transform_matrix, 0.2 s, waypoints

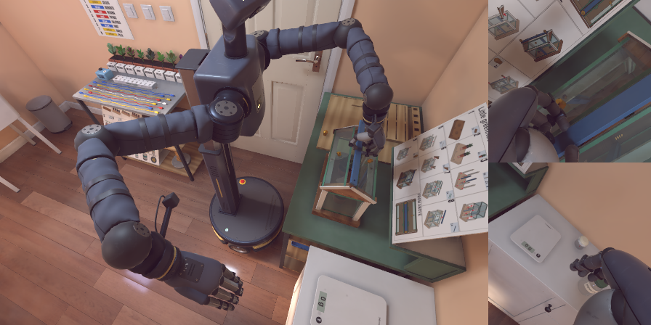R 161 -621 358, 0 0 -100, 100 0 0, 96, tips 15 -12 123, 21 106 124, 4 106 125, -13 107 122, -28 104 102. L 493 -89 260, -44 5 -90, -89 10 44, 9, tips 17 -30 106, 18 -63 108, 6 -45 62, -10 -43 56, -22 -42 51. Base. Camera 299 -697 913, -22 57 -79, 96 27 -8
right matrix: -0.002 1.000 -0.002 0.161 1.000 0.002 0.000 -0.621 0.000 -0.002 -1.000 0.358; gripper: 0.096; thumb: 0.015 -0.012 0.123; index: 0.021 0.106 0.124; middle: 0.004 0.106 0.125; ring: -0.013 0.107 0.122; little: -0.028 0.104 0.102
left matrix: -0.107 -0.891 -0.440 0.493 -0.994 0.096 0.047 -0.089 0.000 0.443 -0.897 0.260; gripper: 0.009; thumb: 0.017 -0.030 0.106; index: 0.018 -0.063 0.108; middle: 0.006 -0.045 0.062; ring: -0.010 -0.043 0.056; little: -0.022 -0.042 0.051
base: 0.000 0.000 0.000

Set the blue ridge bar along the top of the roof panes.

right matrix: 0.000 1.000 0.000 0.161 1.000 0.000 0.000 -0.620 0.000 0.000 -1.000 0.358
left matrix: -0.104 -0.930 -0.353 0.493 -0.995 0.099 0.033 -0.089 0.004 0.355 -0.935 0.260; gripper: 0.000; thumb: 0.018 -0.036 0.104; index: 0.019 -0.058 0.105; little: -0.021 -0.041 0.052
